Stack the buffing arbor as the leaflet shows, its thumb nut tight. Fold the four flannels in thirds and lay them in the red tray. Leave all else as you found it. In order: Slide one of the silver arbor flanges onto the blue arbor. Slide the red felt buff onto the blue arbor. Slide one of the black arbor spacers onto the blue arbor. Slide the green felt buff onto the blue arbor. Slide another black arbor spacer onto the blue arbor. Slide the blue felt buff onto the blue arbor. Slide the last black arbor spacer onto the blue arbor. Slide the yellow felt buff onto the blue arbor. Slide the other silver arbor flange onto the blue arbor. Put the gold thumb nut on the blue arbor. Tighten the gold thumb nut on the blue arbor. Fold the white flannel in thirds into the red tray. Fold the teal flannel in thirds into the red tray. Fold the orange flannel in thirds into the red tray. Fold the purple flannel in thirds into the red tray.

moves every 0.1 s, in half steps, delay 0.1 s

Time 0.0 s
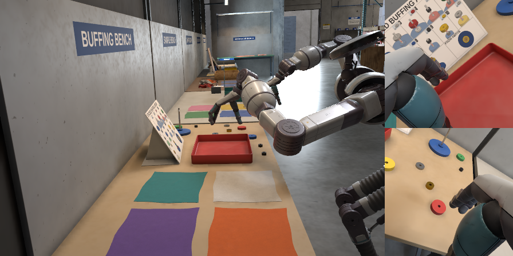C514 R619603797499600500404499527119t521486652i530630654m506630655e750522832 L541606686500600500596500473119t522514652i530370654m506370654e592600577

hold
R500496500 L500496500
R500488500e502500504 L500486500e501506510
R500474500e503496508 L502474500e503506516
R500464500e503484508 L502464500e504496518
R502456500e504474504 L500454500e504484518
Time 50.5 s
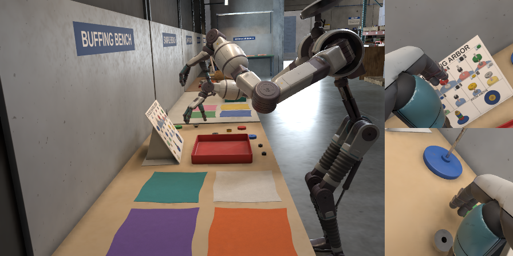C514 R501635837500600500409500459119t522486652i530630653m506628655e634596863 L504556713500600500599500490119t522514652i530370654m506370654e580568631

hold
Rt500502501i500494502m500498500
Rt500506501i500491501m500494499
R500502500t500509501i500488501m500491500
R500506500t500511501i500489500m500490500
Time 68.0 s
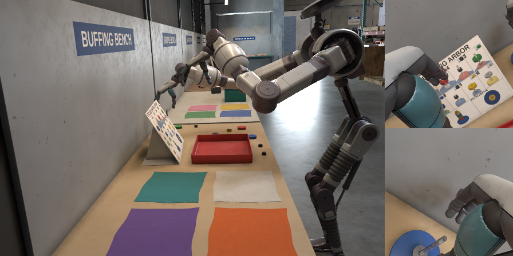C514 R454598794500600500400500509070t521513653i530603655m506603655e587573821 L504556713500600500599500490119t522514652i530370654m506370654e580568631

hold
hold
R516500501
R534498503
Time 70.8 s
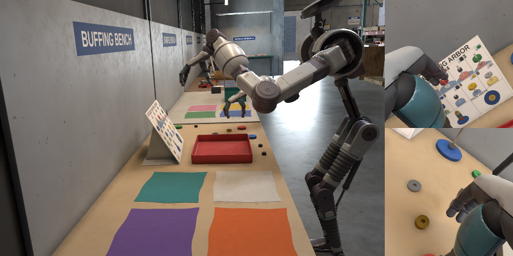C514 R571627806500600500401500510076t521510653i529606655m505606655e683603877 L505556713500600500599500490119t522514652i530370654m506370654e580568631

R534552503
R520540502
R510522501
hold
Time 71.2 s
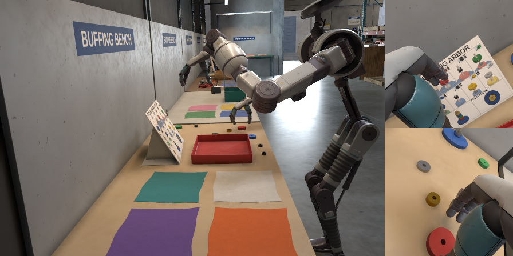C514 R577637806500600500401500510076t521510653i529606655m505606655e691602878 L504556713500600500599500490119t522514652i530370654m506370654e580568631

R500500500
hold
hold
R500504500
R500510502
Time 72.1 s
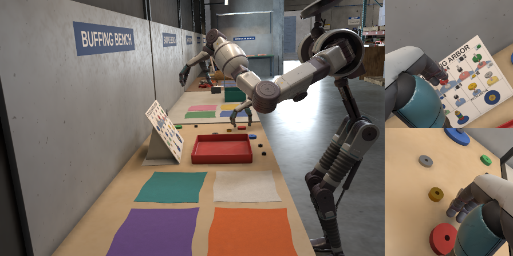C514 R577639807500600500401500510076t521510653i529606655m505606655e691602877 L504556713500600500599500490119t522514652i530370654m506370654e580568631

R500512502
R500510500
R500510500
R500508500
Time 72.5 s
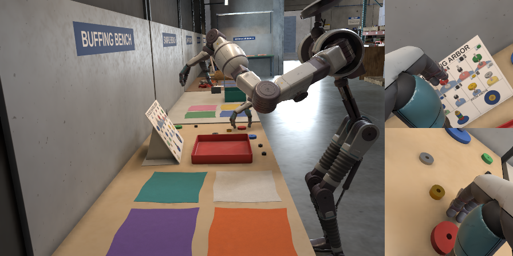C514 R577642807500600500401500510076t521510653i529606655m505606655e692603877 L504556713500600500599500490119t522514652i530370654m506370654e580568631

R500506500
R500504500
R500504500
R500504500
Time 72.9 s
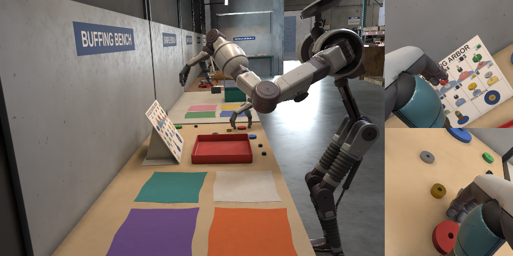C514 R577643807500600500401500510076t521510653i529606655m505606655e693603877 L504556713500600500599500490119t522514652i530370654m506370654e580567631

R500506500
R500506500
R500500500i501501500
hold
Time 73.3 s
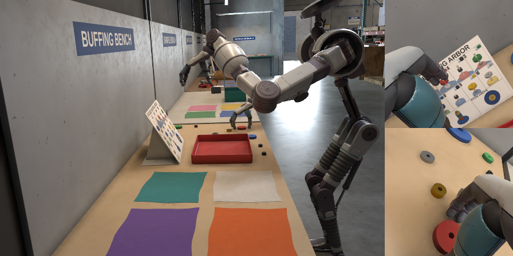C514 R577643807500600500401500510076t521510653i529606655m505606655e693604876 L505556713500600500599500490119t522514652i530370654m506370654e580567631

hold
hold
hold
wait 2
Rt500502500i500499500m500498500
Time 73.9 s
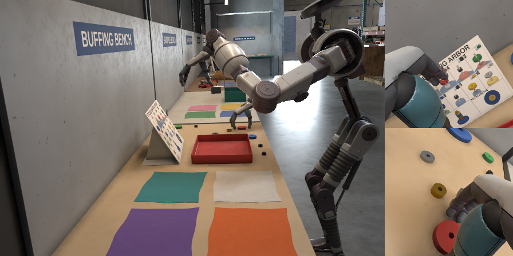C514 R577643807500600500401500510076t521510653i530606655m505606655e693604876 L504556713500600500599500490119t522514652i530370654m506370654e580567631

Rt500506500i500496500m500495500
Rt500509500i500492500m500491500
Rt500511500i500490500m500490500
Rt500511500i500489500m500489500
Rt500509500i500489500m500495500
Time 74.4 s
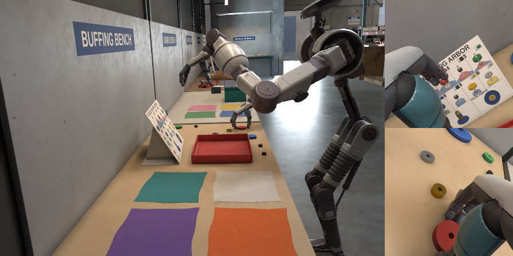C514 R577643807500600500401500510057t521520653i530598655m506596655e693604876 L504556713500600500599500490119t522514652i530370654m506370654e580567631

Rt500497500i500494500m501500500
Rt500500499i500498499m500498499
Rt501508499i499495499m500496499
Rt501516498i499492499m500494499
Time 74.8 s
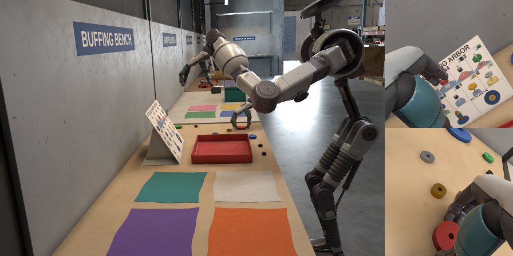C514 R577643807500600500401500510051t521521653i530591655m506593654e693604876 L504556713500600500599500490119t522514652i530370654m506370654e580568631

Rt501517498i500491499m500494499
Rt501517497i500489498m500493498
Ri500488498m500492498
Rt501516497
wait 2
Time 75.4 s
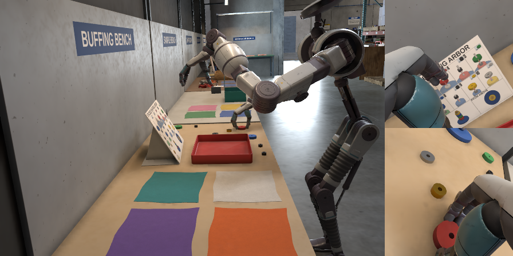C514 R577643807500600500401500510046t521524653i530590655m505591654e693604877 L504556713500600500599500490119t522514652i530370654m506370654e580568631

R500496500
R500494500
R500490500
R500486500
R500484500
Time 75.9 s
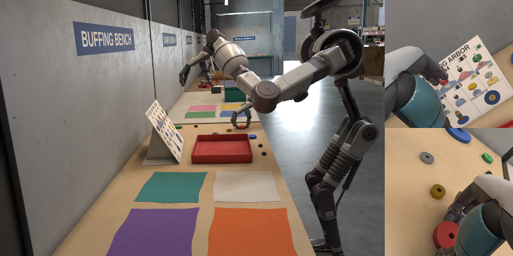C514 R577642807500600500401500510046t521524653i530590655m506591654e692603877 L504556713500600500599500490119t522514652i530370654m506370654e580568631

R500484500
R500490500
hold
hold
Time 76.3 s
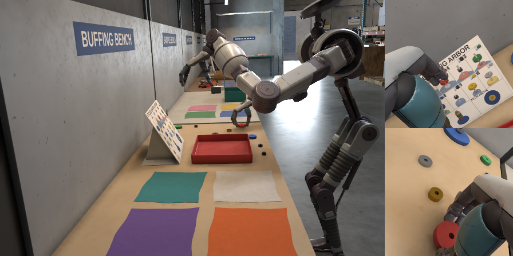C514 R577639807500600500401500510046t521524653i530590655m506591654e692603877 L504556713500600500599500490119t522514652i530370654m506370654e580567631

R498486500
R494470499
R490448499
R486434499
R476418498
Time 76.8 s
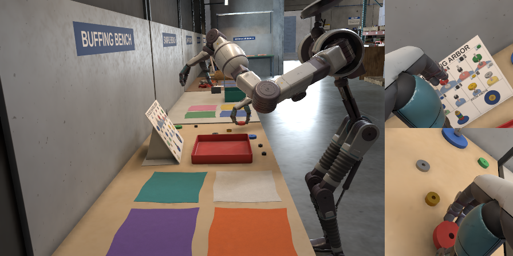C514 R576634807500600500401500510046t521524653i530590655m506591654e689602878 L504556713500600500599500490119t522514652i530370654m506370654e580567631

R466414497500500502500
R448418496
R434430494e411500484
R418446491e406504476
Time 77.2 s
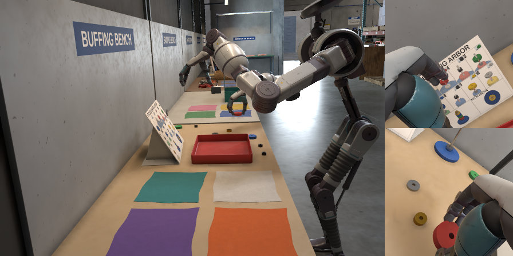C514 R567615806499600500401499510046t521524653i530590655m506591654e672601876 L505556713500600500600500490119t522514652i530370654m506370654e580567631

R410460490500500502500e408506468
R405472490e413508462
R405478490500500504500e419504463
R403478490
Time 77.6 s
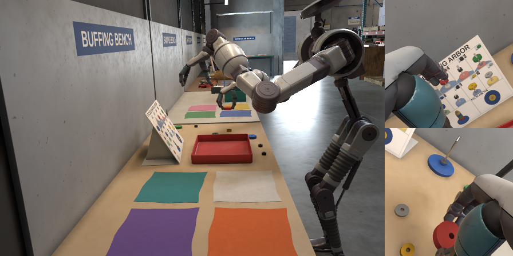C514 R551607804499600500401499510046t521524653i530590655m506591654e657602871 L504556713500600500600500490119t522514652i530370654m506370654e580568631

R403480490
R403480490500500504500
R403480490
R402480492
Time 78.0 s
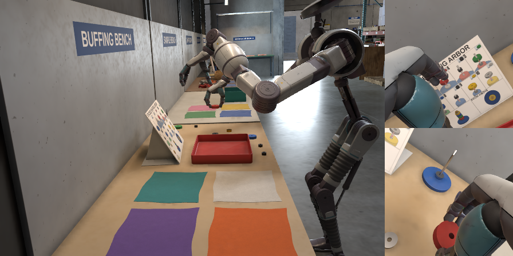C514 R528602802497600499401498510046t521524653i530590655m506591654e636601860 L504556713500600500600500490119t522514652i530370654m506370654e580567631

R404480492500502504500
R404482492
R403482490501500506500
R403482490
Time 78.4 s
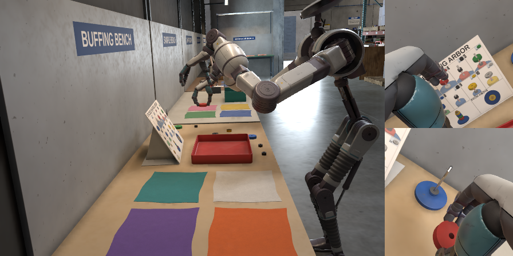C514 R508598800497600499401497511046t521524653i530590655m506591654e621597851 L504556713500600500600500490119t522514652i530370654m506370654e580567631

R403482490e437468461
R402482492500500504500e439464461
R402486492e441466457
R403492490499500506500e444468453
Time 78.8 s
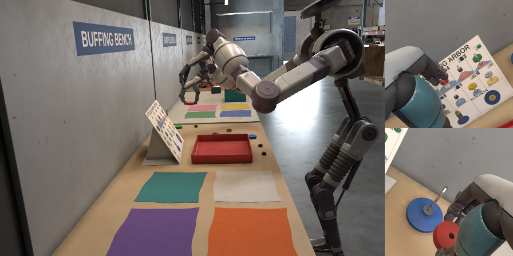C514 R488594798495600499401495510046t521524653i530590655m506591654e608589842 L504556713500600500600500490119t522514652i530370654m506370654e580567631

R401494490
R400498492
R402504492
R412514493
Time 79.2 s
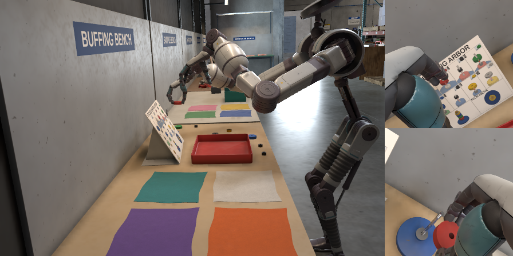C514 R470592796494600499401494510046t521524653i530590655m506591654e598583834 L504556713500600500600500490119t522514652i530370654m506370654e580567631

R426518494
R452522498
R476520500
R494520503t502517497
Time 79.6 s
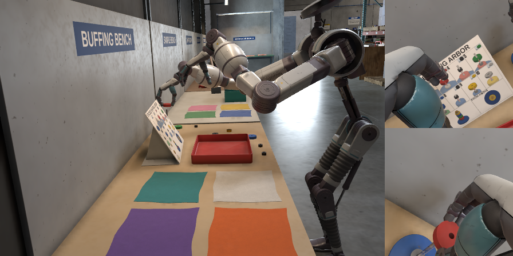C514 R454596795494600499401494510046t521524653i530590655m506591654e590575823 L504556713500600500600500490119t522514652i530370654m506370654e580567631

R500516502
hold
R500504500
hold
